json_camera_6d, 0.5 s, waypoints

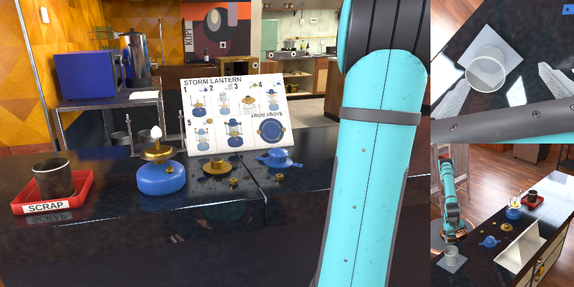R 477 -100 888, 3 93 36, -96 -8 28, 110. Camera 1224, -3 -93 -36
{"arm": {"position": [0.477, -0.100, 0.888], "rotation": [-0.292, 0.354, -0.888, -0.956, -0.083, 0.282], "gripper": 0.110}}

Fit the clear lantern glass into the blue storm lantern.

{"arm": {"position": [0.527, -0.084, 0.904], "rotation": [-0.345, 0.348, -0.872, -0.938, -0.093, 0.334], "gripper": 0.110}}
